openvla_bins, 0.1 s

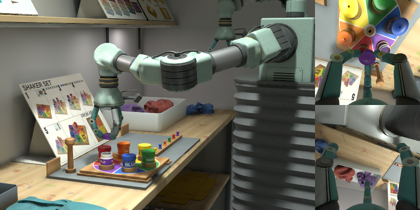R 302 -203 2087, 0 99 16, -50 14 -86, 142, tips 0 -82 147, 71 41 147, -71 41 147. L -150 91 1456, 0 99 17, 49 15 -86, 36, tips 0 25 146, 23 -13 146, -23 -13 146. Base. Camera 447, 0 -99 -16

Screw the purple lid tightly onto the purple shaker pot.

128 128 128 128 128 128 255 128 128 128 128 128 128 128 128 128 127 134 120 128 103 124 38 128 128 128 128 128 128 128 128 128 128 128 128
